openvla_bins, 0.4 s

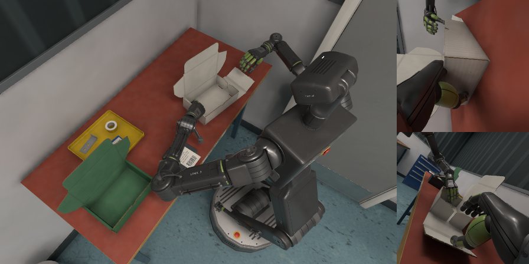R 267 -333 1368, -53 74 43, -56 8 -83, 60, tips 15 9 125, 21 84 126, 4 84 126, -13 84 121, -28 87 109. L -28 -103 1296, -35 -13 93, -77 60 -21, 5, tips 13 -39 123, 20 -57 125, 4 -60 124, -13 -61 121, -28 -67 109. Base. Camera 1969, 3 -51 -86

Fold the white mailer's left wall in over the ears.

128 144 159 127 128 128 159 128 128 128 128 128 128 128 128 128 128 128 128 128 128 128 128 128 128 128 128 128 0 128 128 128 128 128 128 128 128 128 128 128 128 128 128 128 128 128 128
